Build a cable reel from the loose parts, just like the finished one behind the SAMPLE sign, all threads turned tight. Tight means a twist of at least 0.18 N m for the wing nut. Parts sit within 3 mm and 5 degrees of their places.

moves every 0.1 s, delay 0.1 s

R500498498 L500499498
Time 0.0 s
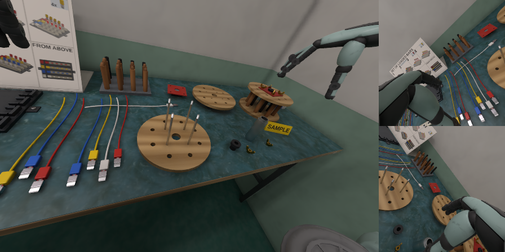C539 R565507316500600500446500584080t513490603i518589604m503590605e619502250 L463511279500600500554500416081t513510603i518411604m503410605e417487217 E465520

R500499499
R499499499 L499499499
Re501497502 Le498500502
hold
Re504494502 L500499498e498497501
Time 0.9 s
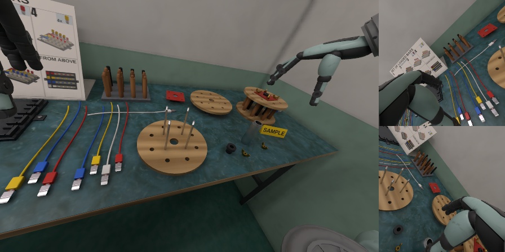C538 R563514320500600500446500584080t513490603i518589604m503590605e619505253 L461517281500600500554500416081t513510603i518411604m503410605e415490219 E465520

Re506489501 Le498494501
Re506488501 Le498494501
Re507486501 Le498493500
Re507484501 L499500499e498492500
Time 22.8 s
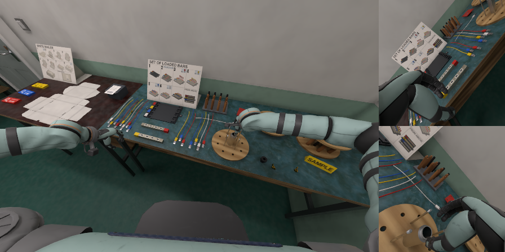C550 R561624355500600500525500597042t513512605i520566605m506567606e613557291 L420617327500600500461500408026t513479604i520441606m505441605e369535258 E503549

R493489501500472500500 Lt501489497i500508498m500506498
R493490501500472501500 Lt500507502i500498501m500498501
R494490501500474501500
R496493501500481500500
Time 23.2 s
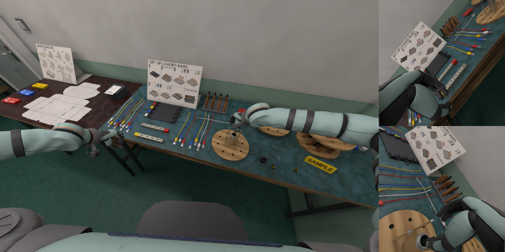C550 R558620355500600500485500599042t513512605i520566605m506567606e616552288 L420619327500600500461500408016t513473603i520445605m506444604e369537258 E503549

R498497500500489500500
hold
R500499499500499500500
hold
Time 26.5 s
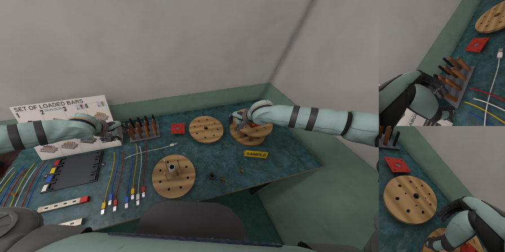C550 R557619356500600500471500596042t513512605i520566605m506567606e617550287 L420620343501600499488499401024t513479605i520442605m506442605e371544267 E503549

L498501556502469500500
L498501556501469501500
L498501557501469501500e539520548
L499503555501470501500e544516545
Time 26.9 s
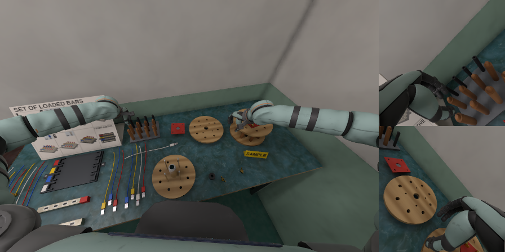C550 R557619355500600500471500596042t513512605i520566605m506567606e617550287 L419622368501600499534498406024t513479605i520442605m506442605e382556285 E503549

L500506544501476501500
L500509531501483501500
L499511515502491501500
L499510503502497501500
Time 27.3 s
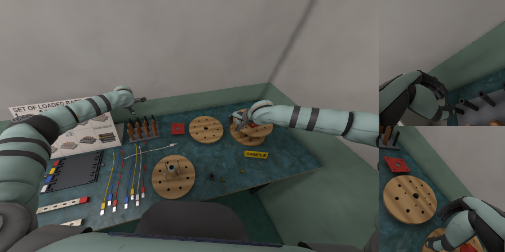C550 R557619355500600500471500596042t513512605i520566605m506567606e616550286 L418626385501600499562498421024t513479605i520442605m506442605e398562300 E503549

L499506499
hold
hold
L500499499
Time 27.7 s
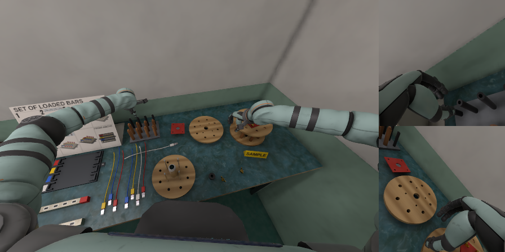C550 R557619355500600500471500596042t513512605i520566605m506567606e617550287 L418628386501600500563500422024t513479605i520442605m506442605e401565302 E503549

L501500499
L503505500
L505512502
L505518502500500501500
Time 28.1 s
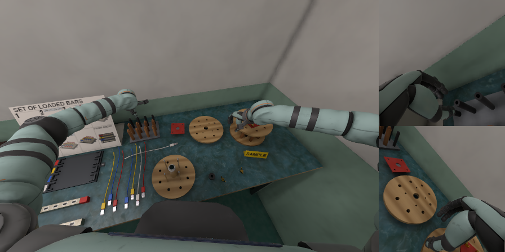C550 R557619355500600500471500596042t513512605i520566605m506567606e617550287 L419630387501600500563500422024t513479605i520442605m506442605e401565302 E503549

L503521500
L501520499
L501515499
L500507499
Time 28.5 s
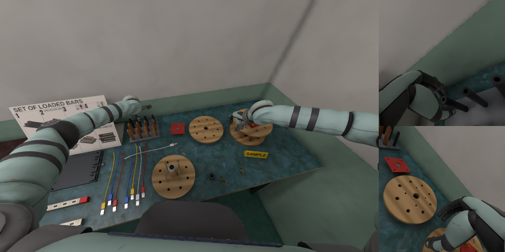C550 R557619355500600500471500596042t513512605i520566605m506567606e617550286 L420640387500600500563500422024t513479605i520442605m506442605e406570303 E503549

hold
hold
hold
Lt500494500i500505500m500505500
hold
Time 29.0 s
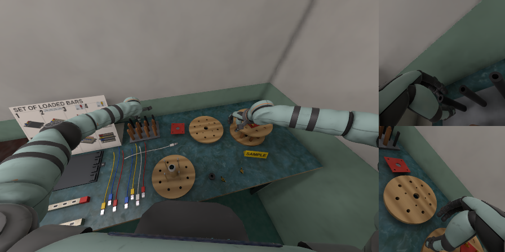C550 R557619355500600500471500596042t513512605i520566605m506567606e617550287 L420641387500600500563500422024t513479605i520442605m506442605e407572303 E503549

Lt500494500i500505500
Lt500495500i500505500m500505500
Lt500495500i500505500m500505500
Lt500495500i500506500m500505500
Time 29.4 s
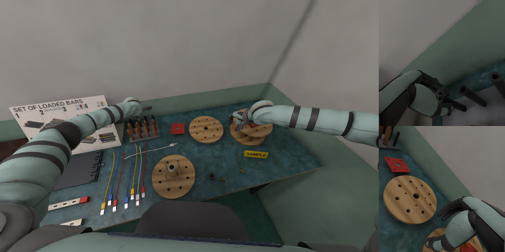C550 R557619355500600500471500596042t513512605i520566605m506567606e617550287 L420641387500600500563500422011t513472605i520449606m506448605e407572303 E503549

Li500506500m500505500
Lt500497499i500502499m500501499
Lt500493497i499502498m500502498
Lt501488496i499503498m499504498
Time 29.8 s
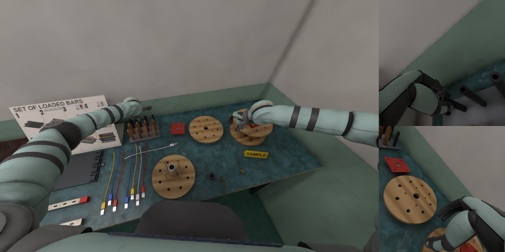C550 R557619355500600500471500596042t513512605i520566605m506567606e617550287 L420641387500600500563500422007t513472605i520452606m506451606e407572303 E503549

L500494499
L500485499t501490497
L500470498t500492497i499505498m500505498
L500453498500501500500i499506498e486476500
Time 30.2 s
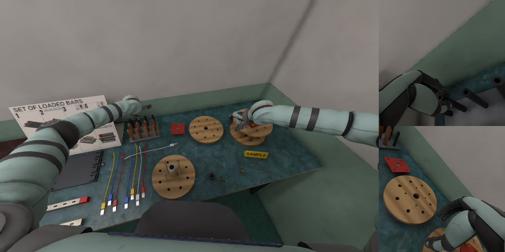C550 R557619355500600500471500596042t513512605i520566605m506567606e617550286 L420637387500600500563500422006t513469604i520451605m505451606e406570303 E503549

L506446494500506500500e483471498
L513450487499513500500
L521461481499522500500
L529477475500529500500
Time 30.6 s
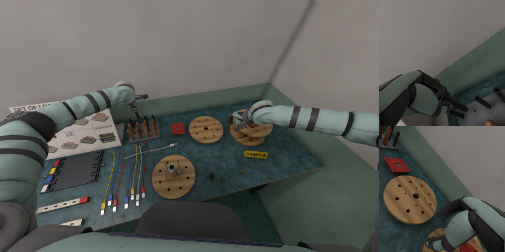C550 R557619355500600500471500596042t513512605i520566605m506567606e617550287 L424616384500600500551501414006t513470604i520452605m505451605e398560301 E503549

L533487472500533499500
L534491471499534499500
L535493470499535500500
L535493469500535500500
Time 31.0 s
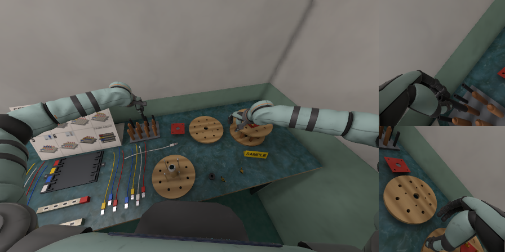C550 R557619355500600500471500596042t513512605i520566605m506567606e617550287 L438611372500600500504500400006t513470604i520452605m505451605e390556295 E503549

L535493467500535499500
L535492465499535499500
L535492464499535499500
L534492462499535499500
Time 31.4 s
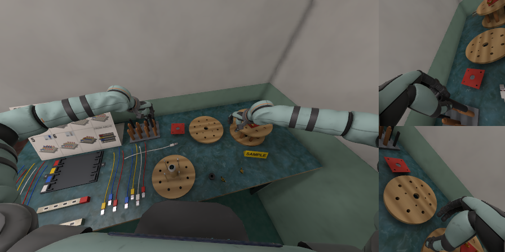C550 R557619355500600500471500596042t513512605i520566605m506567606e617550287 L453608358500600501454500411006t513470604i520452605m505451605e386554291 E503549

L534492460499535500500
L534493458500535500500
L534493457500535499500
L534492456499535499500
